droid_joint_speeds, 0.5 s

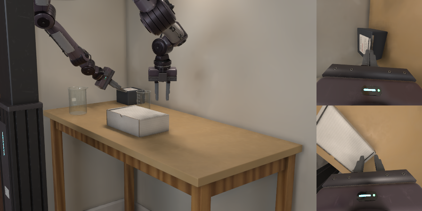R joints 31 22 -57 77 -64 -47 57, 443 -60 142, 8 11 -99, 83 -56 0, 30. L joints 13 38 -31 40 -2 14 -43, 562 494 94, 83 1 -56, -56 -1 -83, 0. Torso joints 934. Base. Camera -511 -1349 450, 57 79 -21, 81 -59 0

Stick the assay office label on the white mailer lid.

[0.00, 0.01, 0.00, 0.01, 0.00, 0.00, 0.00, 0.73, -0.15, 0.14, 0.07, 0.34, -0.01, -0.17, 0.08, 1.00, 0.000, 0.000, 0.000, 0.000]
